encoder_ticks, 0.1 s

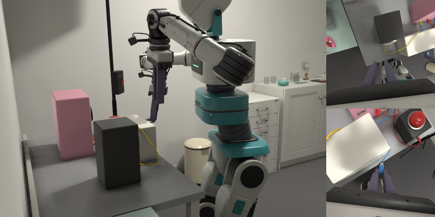R joints 86 32 -88 133 -102 98 -58, 328 -105 139, 17 -6 -98, -36 -93 0, 16. L joints 101 70 -68 121 115 -108 68, 338 278 310, 3 -14 -99, 18 -97 14, 26. Torso joints 378. Base. Camera 444 1314 520, -11 -97 -23, -99 12 -3
3025,2407,1044,3560,890,3158,1384,16,3199,2849,1270,3428,3353,825,2826,26,378,0,0,2048

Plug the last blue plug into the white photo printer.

3026,2431,1038,3590,870,3130,1233,0,3198,2850,1270,3429,3352,826,2826,26,379,0,0,2048
